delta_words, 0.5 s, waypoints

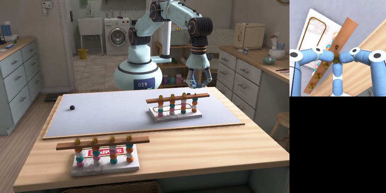R 213 374 998, 0 100 0, 24 0 -97, 10, tips 0 -16 132, 10 6 132, -10 6 132. Base. Camera 516, 0 38 92, 100 1 0

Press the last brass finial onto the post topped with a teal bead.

R down 14 away 1 tipaway 0 close 10t500509494i488493491m512492490 B500500500
